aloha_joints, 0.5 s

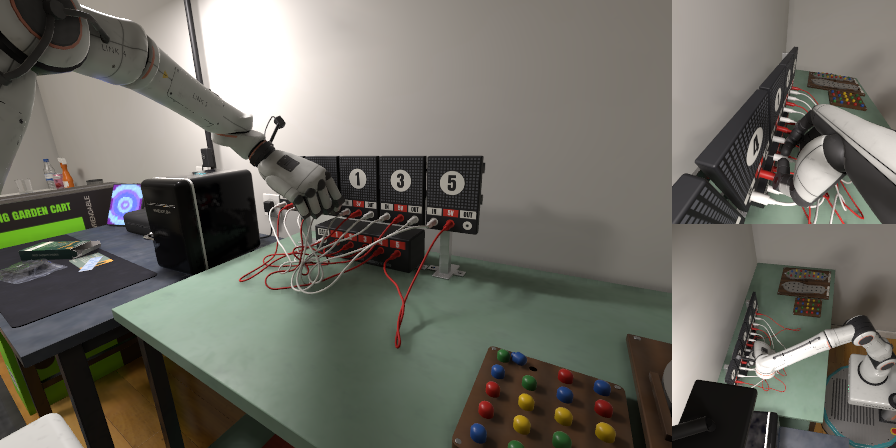R joints -25 26 84 -73 86 120, 732 94 901, 49 -2 -87, -7 -100 -2, 0, tips 24 53 154, 26 79 156, 9 63 91, -14 60 81, -31 59 73. Torso joints 328. Base. Camera 131 -386 1097, 77 58 -28, 59 -81 -6
[-0.429, 0.450, 1.467, -1.281, 1.507, 2.091, 0.00, 0.024, 0.053, 0.154, 0.026, 0.079, 0.156, 0.009, 0.063, 0.091, -0.014, 0.060, 0.081, -0.031, 0.059, 0.073, 0.328, 0.000, 0.000, 0.000]

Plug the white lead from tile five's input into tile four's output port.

[-0.428, 0.459, 1.452, -1.282, 1.515, 2.086, 0.00, 0.025, 0.057, 0.152, 0.026, 0.074, 0.154, 0.009, 0.063, 0.091, -0.014, 0.060, 0.080, -0.030, 0.059, 0.073, 0.328, 0.000, 0.000, 0.000]
